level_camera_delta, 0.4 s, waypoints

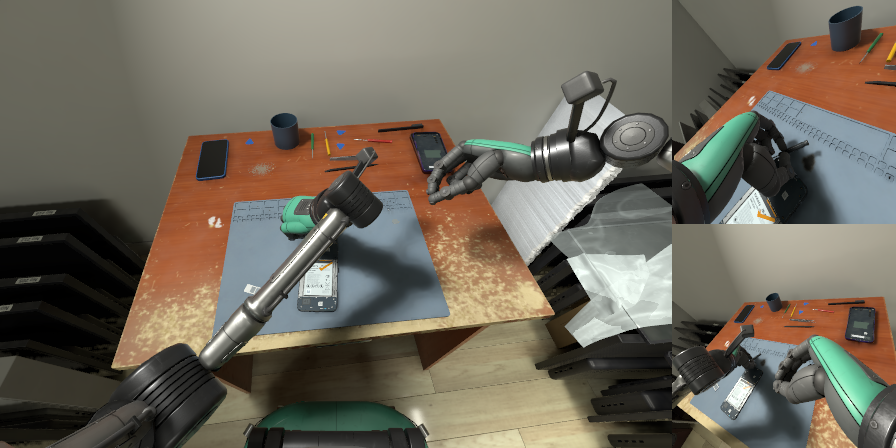R 154 322 307, -73 63 -27, -21 17 96, 0, tips 15 35 125, 21 46 119, 5 48 120, -9 33 67, -19 34 62. L -51 474 345, 7 98 16, 91 0 -41, 0, tips 18 -36 106, 19 -54 107, 6 -43 68, -10 -41 61, -22 -40 55. Base. Head 0 44. Camera 1258, 0 80 60, 100 0 0

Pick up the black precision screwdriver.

R500500500t500501500i500499500m500499499r500500499l501500501 L504479499501505497501t500498499i500501499m500500500r500500500l501501501 B500500500 E500500
